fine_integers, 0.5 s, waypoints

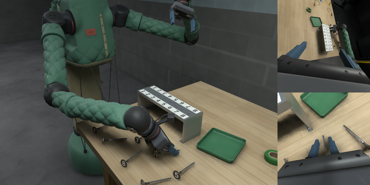R 1065 -244 16, 25 60 -76, 92 -39 0, 30. L 748 152 372, 56 -55 -62, -40 -83 38, 110. Camera 1508 -769 586, -69 57 -44, 64 76 -2
106479,-24375,1613,-21951,-14564,-8120,3049,74803,15222,37158,24141,-3337,9516,11000

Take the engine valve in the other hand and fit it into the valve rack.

106513,-24419,1635,-21874,-14650,-8072,49,74819,15202,37142,24141,-3342,9526,11000
